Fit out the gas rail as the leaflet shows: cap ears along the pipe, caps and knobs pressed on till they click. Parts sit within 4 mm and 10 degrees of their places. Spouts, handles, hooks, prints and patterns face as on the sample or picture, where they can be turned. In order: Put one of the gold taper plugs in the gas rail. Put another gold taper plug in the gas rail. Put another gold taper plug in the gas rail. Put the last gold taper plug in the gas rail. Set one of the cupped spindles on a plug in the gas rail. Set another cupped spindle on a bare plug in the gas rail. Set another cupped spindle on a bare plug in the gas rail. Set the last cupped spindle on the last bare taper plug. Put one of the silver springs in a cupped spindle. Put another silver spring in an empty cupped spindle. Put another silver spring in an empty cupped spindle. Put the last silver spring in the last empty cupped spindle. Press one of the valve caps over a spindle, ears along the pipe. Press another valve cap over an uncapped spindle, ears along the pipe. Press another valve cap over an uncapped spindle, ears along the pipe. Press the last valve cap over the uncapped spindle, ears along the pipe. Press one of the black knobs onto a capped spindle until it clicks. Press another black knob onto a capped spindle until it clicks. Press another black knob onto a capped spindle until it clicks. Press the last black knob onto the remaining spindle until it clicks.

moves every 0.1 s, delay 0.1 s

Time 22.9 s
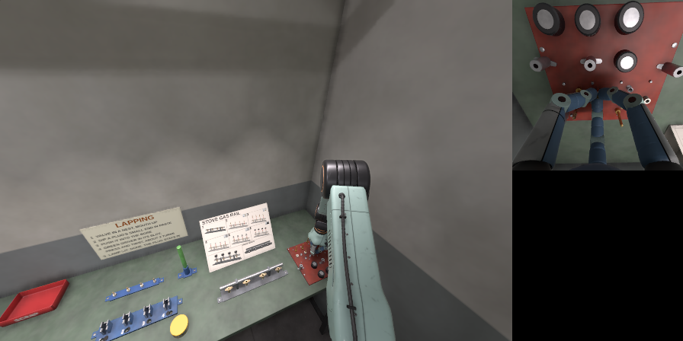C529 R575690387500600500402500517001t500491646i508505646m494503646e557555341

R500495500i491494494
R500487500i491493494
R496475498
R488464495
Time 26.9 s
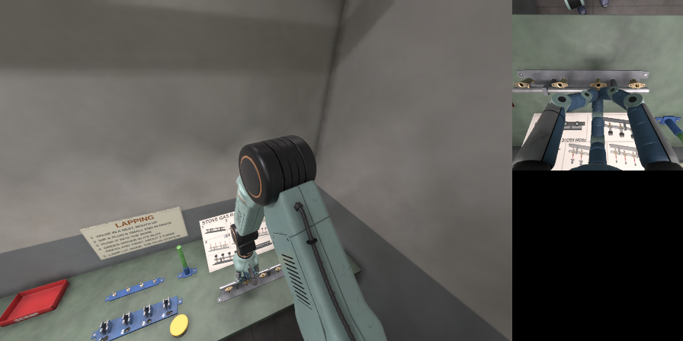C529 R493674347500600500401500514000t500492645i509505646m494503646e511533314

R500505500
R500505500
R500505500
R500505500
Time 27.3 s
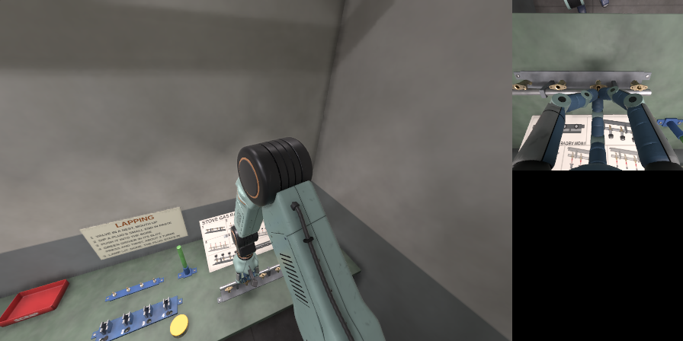C529 R493676347500600500401500514000t500492645i509505646m494503646e510534315

R500504500
R500503500
R500504500
R500500500
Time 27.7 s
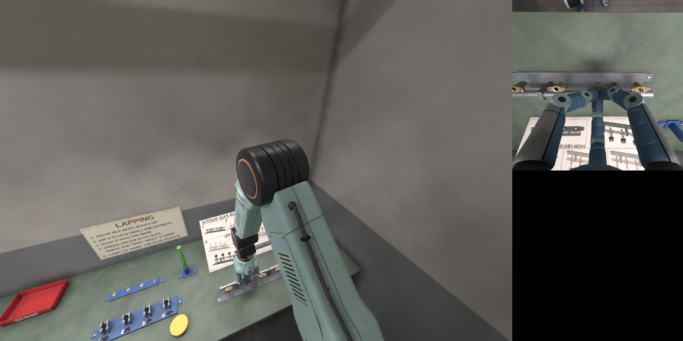C529 R493677347500600500401500514000t500492645i509505646m494503646e510535316

hold
hold
Rt501506497m506497497
Rt501506497i489491492
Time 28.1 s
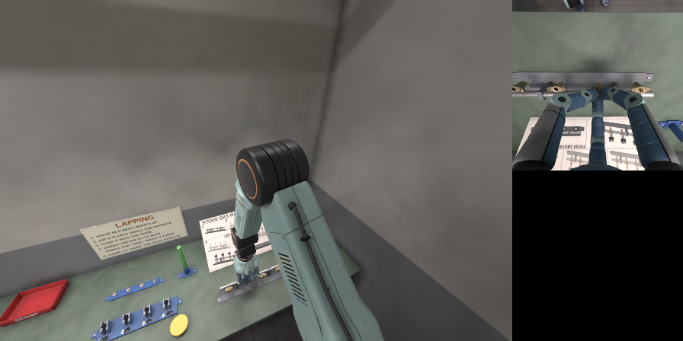C529 R493677347500600500401500514000t500492645i509505646m494503646e510535316

hold
hold
hold
R499500501
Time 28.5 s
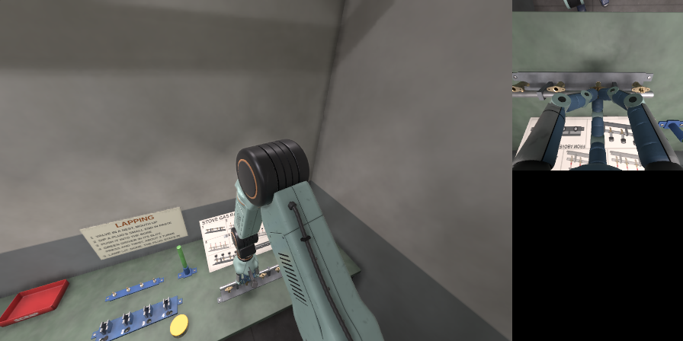C529 R493677347500600500401500514000t500492645i508505645m494503646e510535316

hold
R499501499
R500501498
R500501498
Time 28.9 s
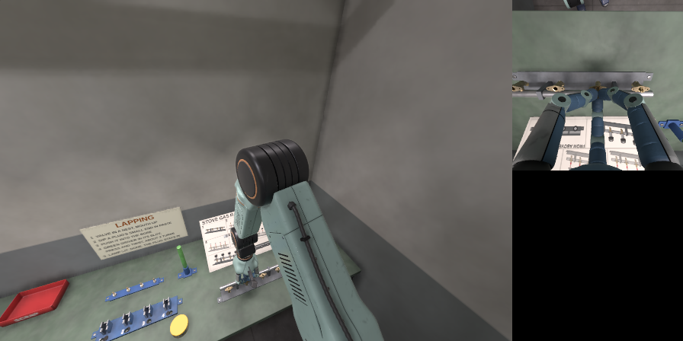C529 R492677347500600500401500514000t500492645i508505645m494503646e509535316

R501500499
R502500499
R502500500
R501501501t501507496m507498496
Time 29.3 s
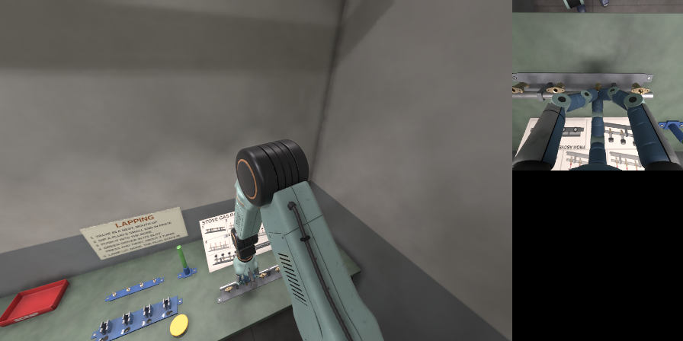C529 R493678346500600500401500514000t500492645i508505645m494503646e510535316

R500501502t501507496
hold
Rt501507497i491492494
R499500499
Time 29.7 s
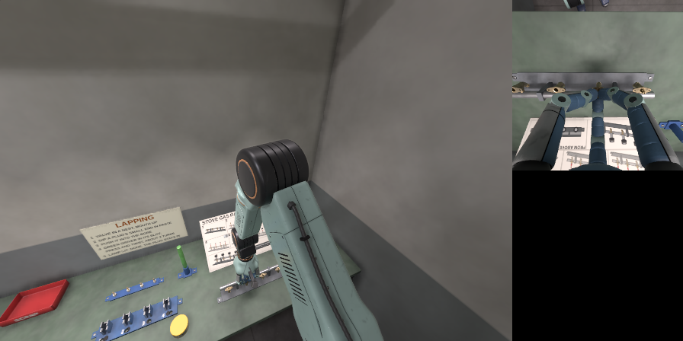C529 R493678347500600500401500514000t500492645i508505645m494504646e510535316

hold
Rt501507496i490492493
hold
hold
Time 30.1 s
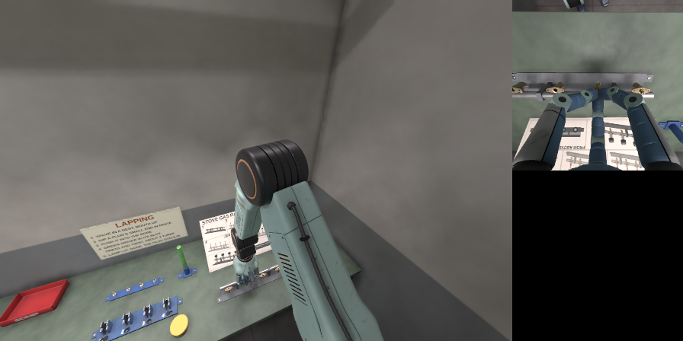C529 R493678347500600500401500514000t500492645i508505645m494504646e509535316

R500501500
R500502500
R500503501500501500500
R500503501
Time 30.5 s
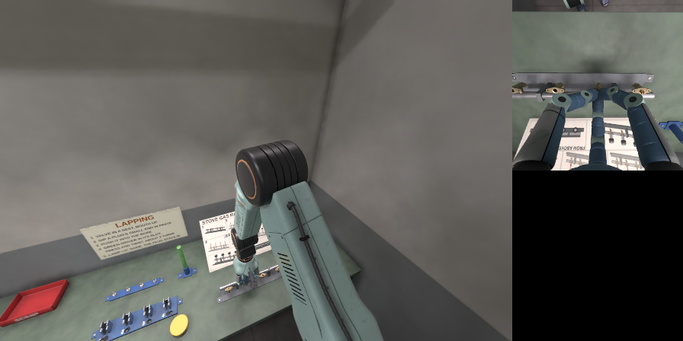C529 R493678347500600500401500514000t500492645i508505645m494504646e509536317

R500503500
R500503500
R500503501
Rt501507497i491492494m506497497
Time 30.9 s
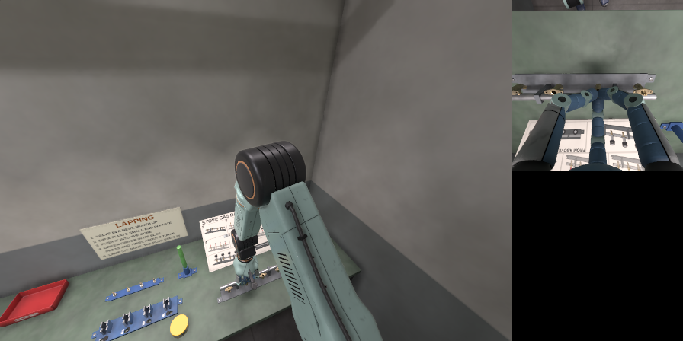C529 R493680347500600500401500515000t500492645i508505645m494504646e509537317

Rt501506497i492493495m504498498
R500500500t501505497i493493495m503498498
Rt501505497i492493495
Rt501505498m504498498
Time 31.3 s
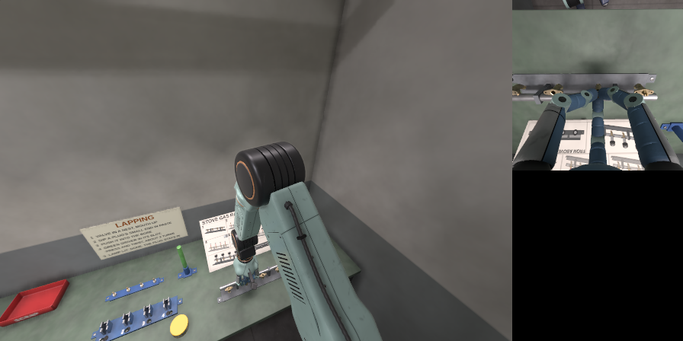C529 R493680347500600500401500515001t500492645i509505646m494504646e509537317

Rt501506498
hold
Rt501505497i491492494
Rt501503498i494495496m503498498
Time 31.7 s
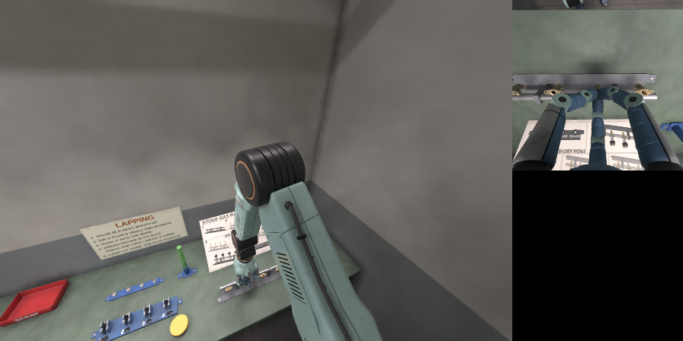C529 R493680347500600500401500515001t500492646i509505646m494504646e509537317

Rt500501500i499499500m501500500
Rt500498500i502501500m498501500
Rt500496500i503502500m496502500
Rt500496500i503502500
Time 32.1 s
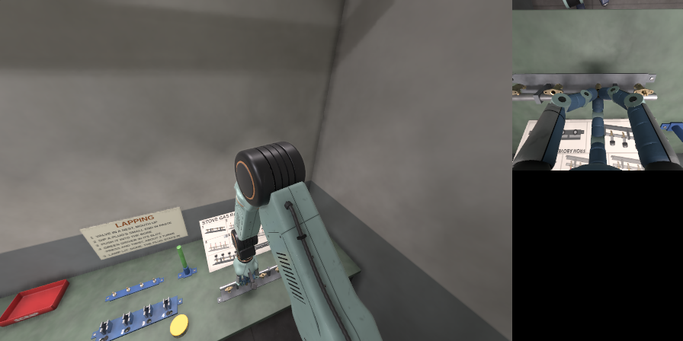C529 R493680347500600500401500515005t500490646i510506646m492505646e509537317

hold
Ri502501500
Rt500498500i502501500
R500498500
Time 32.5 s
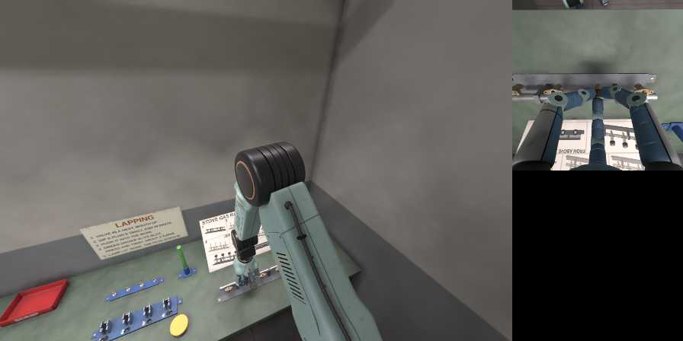C529 R493680347500600500401500515009t500488646i512507646m490506646e509537317

R500493500i501500500
R502491501i499499500m498501500
R505494502t500499501i499500501
R513497507500499500500m498501500
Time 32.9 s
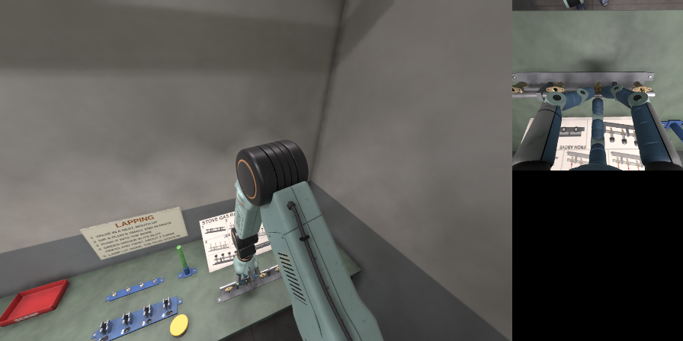C529 R494677348500600500401500515012t500486646i513507646m489507646e510535316

R528497517
R541497525
R546498527
R546499527
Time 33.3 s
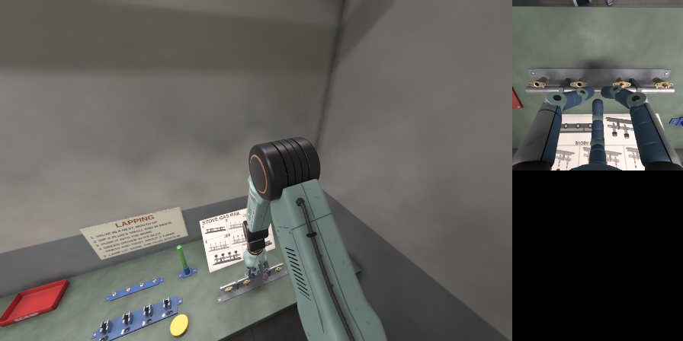C529 R506676355500600500401500514013t500485647i512507647m488507646e519535320

R546499528
R546500528
R546500527
R547500527
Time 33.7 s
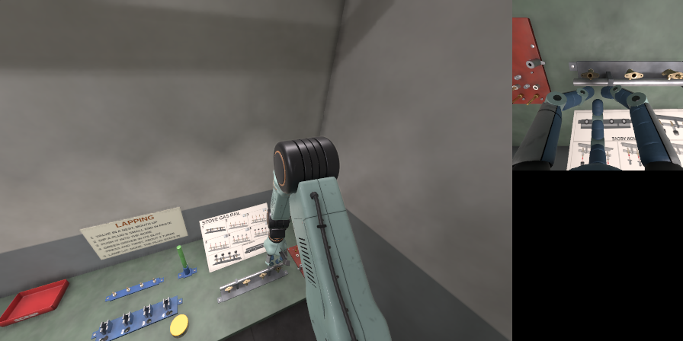C529 R527676368499600500401499514013t500485647i512507647m488507646e530537326

R546501527
R546501528
R546502528
R546502527
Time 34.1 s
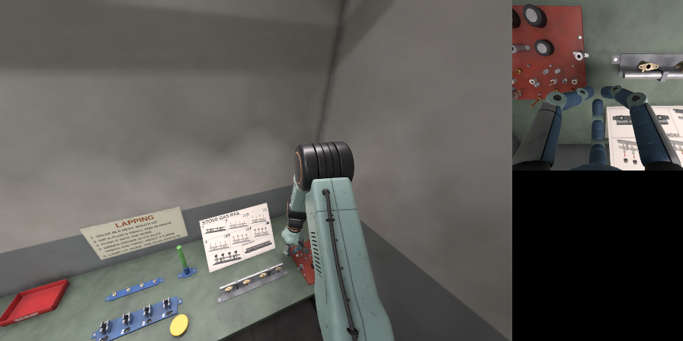C529 R549676382500600500401500514013t500485647i512507647m488507646e541542332

R546502527
R546504527
R546506527
R543508525
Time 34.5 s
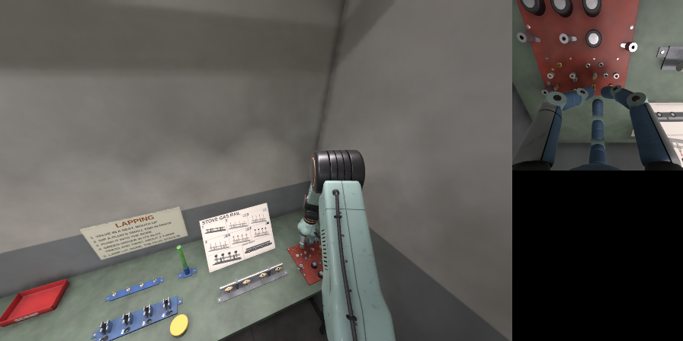C529 R570678394500600500401500514013t500485647i512507647m488507646e553551338

R535510521
R526512516
R514512509501500500500
R505510503
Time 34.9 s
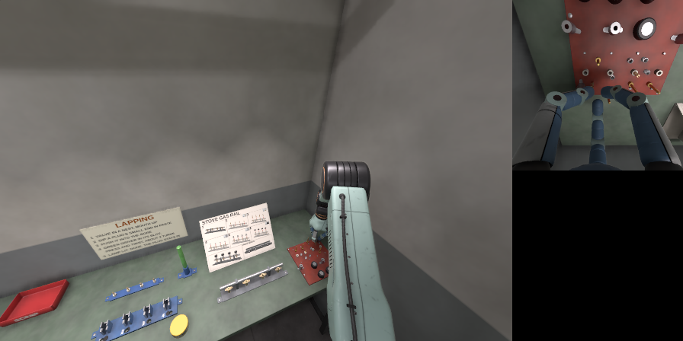C529 R581683401499600500401499514013t500485647i512507647m488507646e560559343

R501505501
hold
hold
R500506499
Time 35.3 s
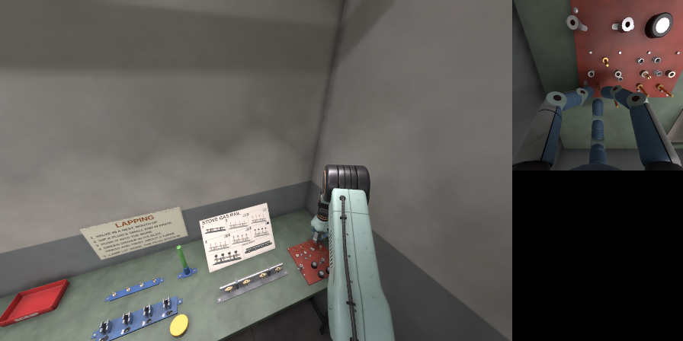C529 R581684401500600500401500514013t500485647i512507647m488507646e560560343

R500513499
R500514499
R500510500
R499506500
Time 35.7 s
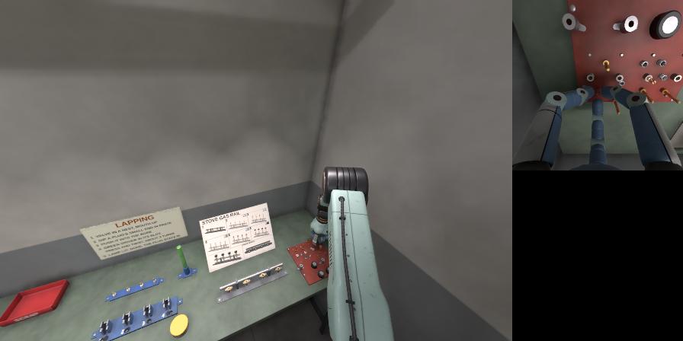C529 R582689401500600500401500514013t500485647i512507647m488507646e561563345

hold
R500500500
hold
Rt500505500i496497500m504498500
hold
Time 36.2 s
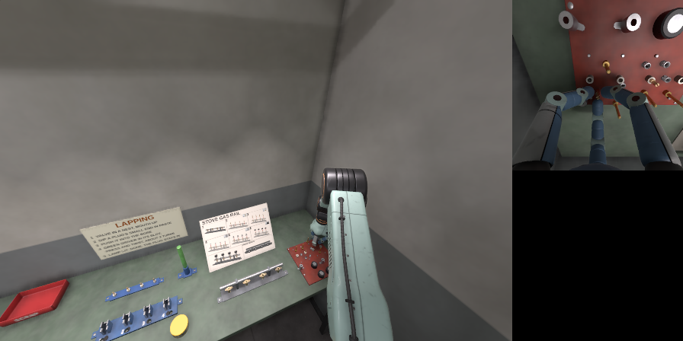C529 R581690401500600500401500514009t500488647i511506647m489507647e561564345

R501500499t500505500i495497500m504498500
Rt500505500i495497500m504497500
R500498500t500505500i495497500m504497500
R500490500t500502498i496498497m503498498
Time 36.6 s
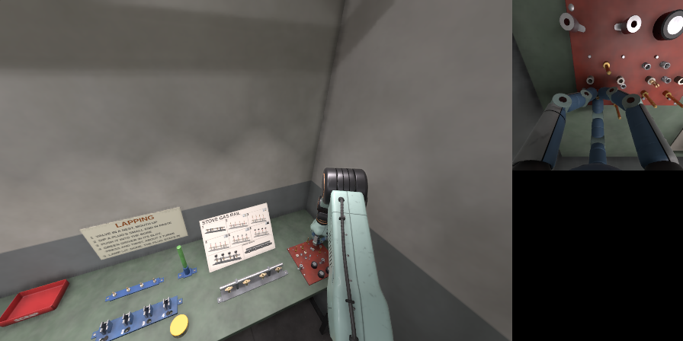C529 R582689401500600500401500514003t500491648i508504648m491505648e561563345

R500482500t500505496i492496494m507496495
R500483500t500508494i489494491m511494492
R499486499i489494493
R493478495t500508496i490495494
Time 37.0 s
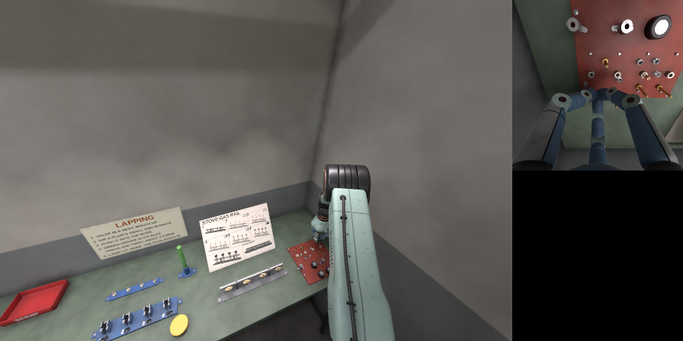C529 R581682401500600501401500514001t500492646i507504646m492505646e560559342

R485468491m510494494
R472468483
R462475476
R457483472
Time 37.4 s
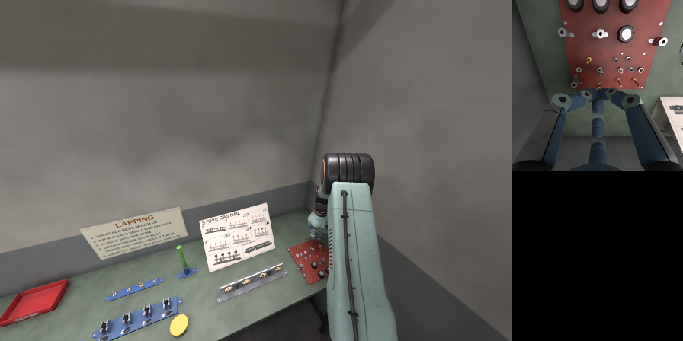C529 R570670394500600501401500514001t500492646i507504646m492505646e552545335

R454489471499500500500
R453493471
R453495471
R454497471
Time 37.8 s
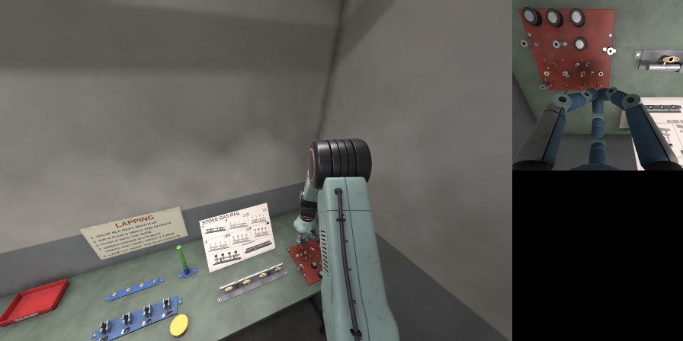C529 R550666381500600500401500514001t500492646i507504646m492505646e541536326

R454498471
R454499471
R453500470
R454500471
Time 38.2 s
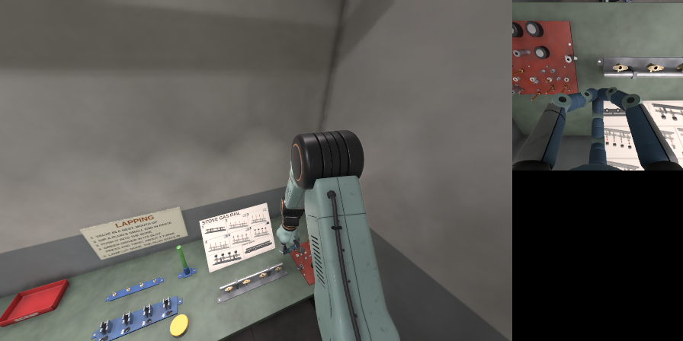C529 R530666367500600500401500514001t500492646i507504646m492505646e531531319

R455501472
R460502475
R467503480
R478504487i491495495m510493494
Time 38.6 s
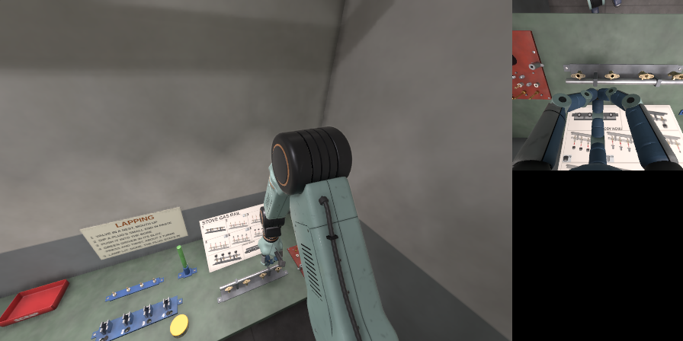C529 R513666356500600500401500514001t500492646i507504646m492505646e523529313

R488505493
R495503497
R499501499
hold
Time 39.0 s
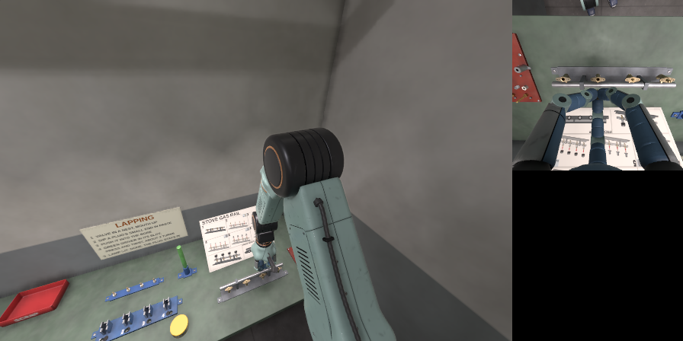C529 R509668354500600500401500514001t500492646i507504646m492505646e521529313

R500500500500501500500
hold
hold
hold
R501502499
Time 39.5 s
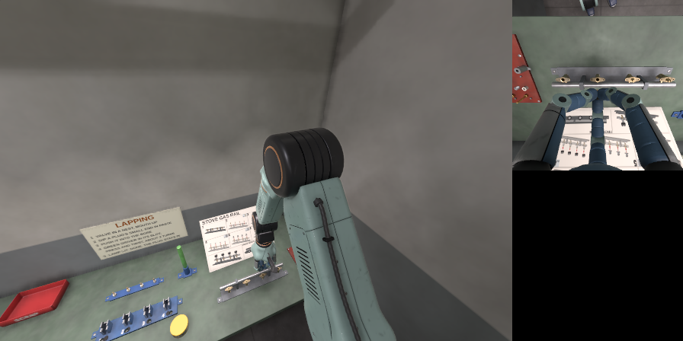C529 R509668354500600500401500515001t500492646i507504646m492505646e521529313

R500504497
R500504497
R500505499
R500505500
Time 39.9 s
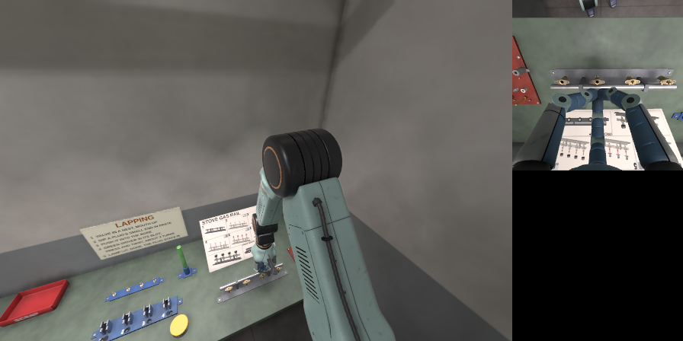C529 R509670353500600500401500515001t500492646i507504646m492505646e521530314

R500505500
R500505500
R500505500
R500505500
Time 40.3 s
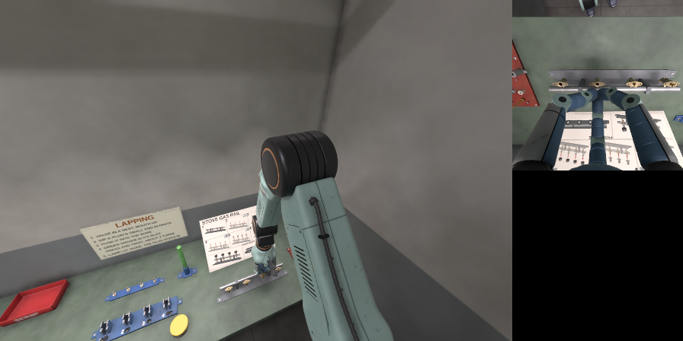C529 R509672353500600500401500515001t500492646i507504646m492505646e520531316

R500505500
R500505500
R500505500
R500505500
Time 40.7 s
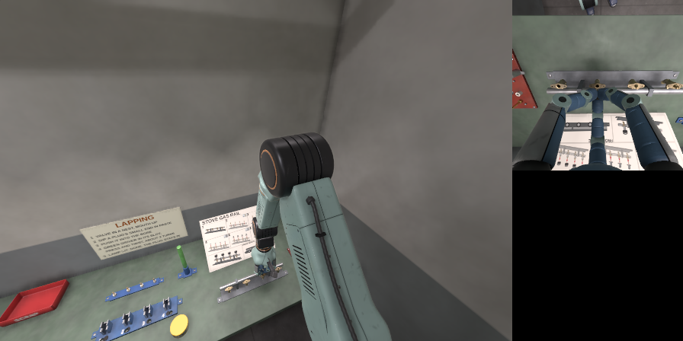C529 R509674353500600500401500515001t500492646i507504646m492505646e519533317

R500505500
R500505500
R500505500
R500505500m510492493
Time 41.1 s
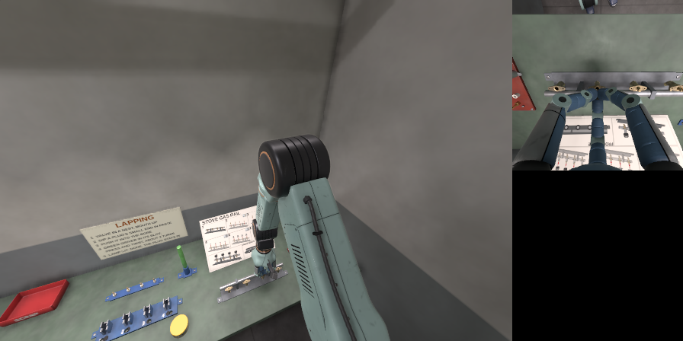C529 R509676353500600500401500515001t500492646i507504646m492505646e519534319

R500504500
R500504500
R500500500
hold
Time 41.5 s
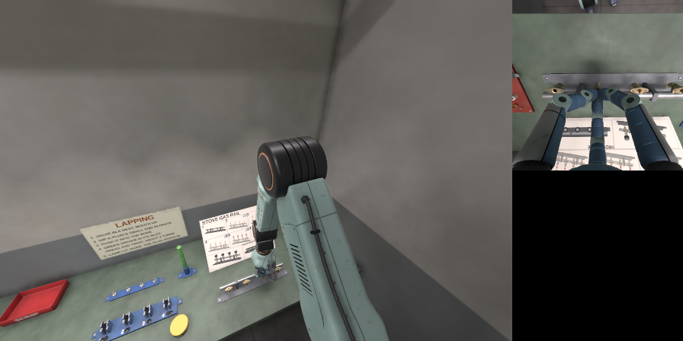C529 R509677353500600500401500515001t500491646i507503646m492504646e519535320

hold
hold
hold
hold
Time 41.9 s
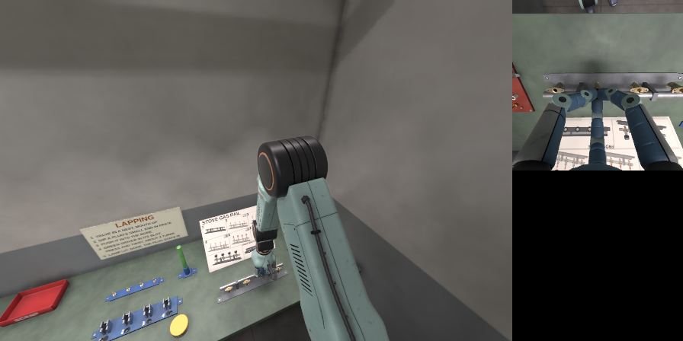C529 R509677353500600500401500515001t500491646i507503646m492504646e519535320

Rt499508496i492495496m511494494
hold
R499500501
hold
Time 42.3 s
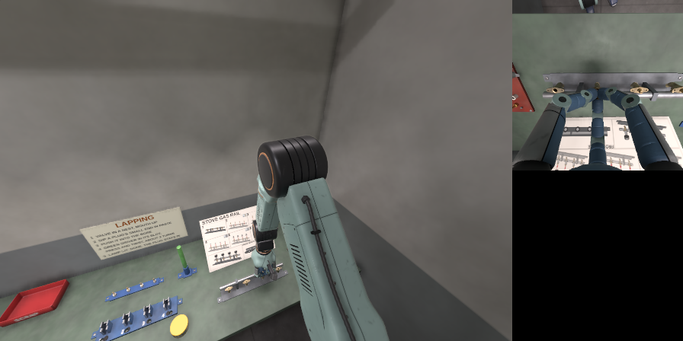C529 R509677353500600500401500515001t500491646i507503647m493504646e519535320

R499501500
R499501499
R500500498
R501500499
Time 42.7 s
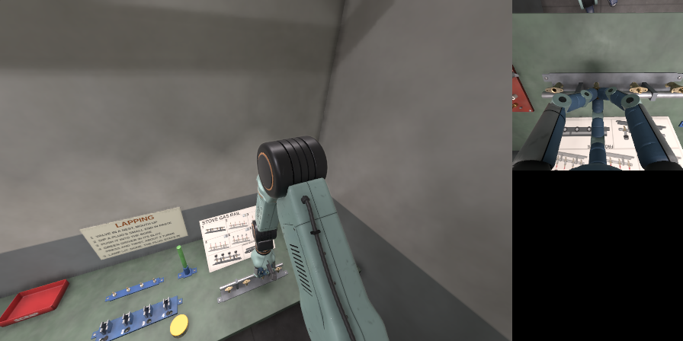C529 R509677353500600500401500515001t500491646i507503647m493504646e518535319

hold
R502501500
R502501501
Rt499508496i490496494m509492493
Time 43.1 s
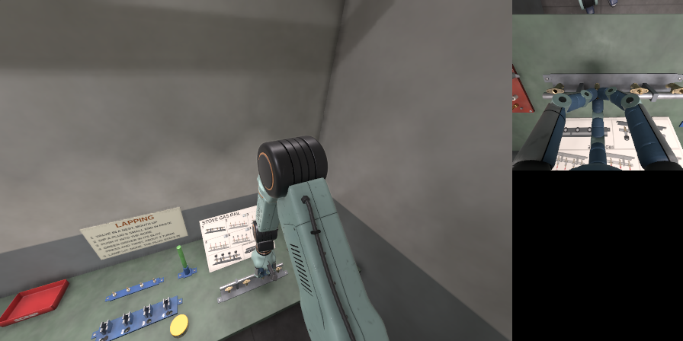C529 R510677353500600500401500515001t500491646i507503647m493505646e519535320

R500500502
R499500501
hold
R499500499i492496495m511494493
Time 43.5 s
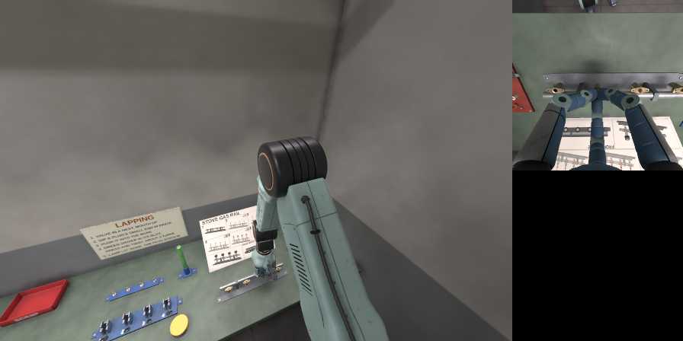C529 R509677353500600500401500515001t500491646i506504646m492504646e519535320

hold
R500500500
hold
hold
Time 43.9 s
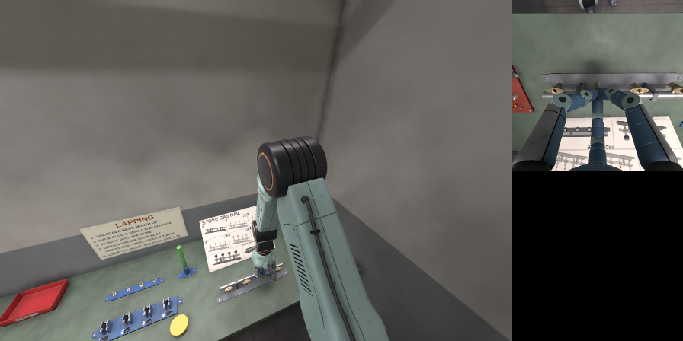C529 R509677353500600500401500515001t500491646i507504646m493504646e518535320

R500501500
R499502500
R500503500
R500504500500499500500
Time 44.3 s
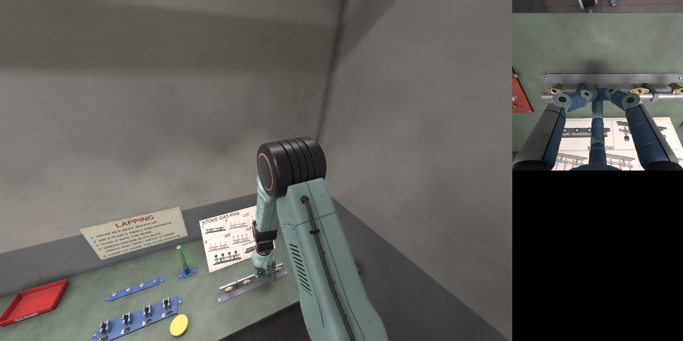C529 R509678353500600500401500515001t500491646i507504646m493504646e518535320

R501504500
R501504500
R500503500
hold
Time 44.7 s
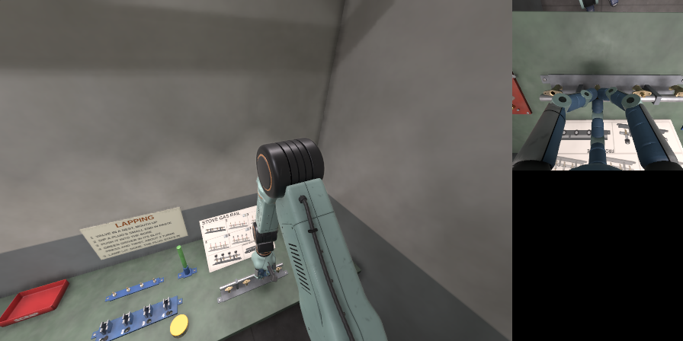C529 R509680353500600500401500514001t500491646i507504646m493504646e518536322

R500500500
hold
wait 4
Rt499506497i494496497m507494496
Rt500502499i498499499m503498499
